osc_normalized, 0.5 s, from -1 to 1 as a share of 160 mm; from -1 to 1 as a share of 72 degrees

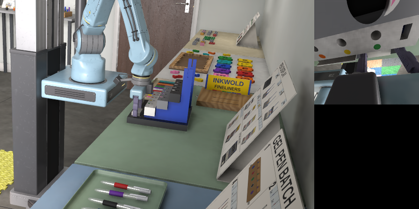R 366 -280 37, 0 0 -100, 5 -100 0, 59. Base. Camera 667 -1573 494, -17 93 -31, 97 21 9

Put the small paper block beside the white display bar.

[-0.002, 0.019, 0.006, 0.000, 0.000, 0.000, -0.63, 0.000, 0.000, 0.000]
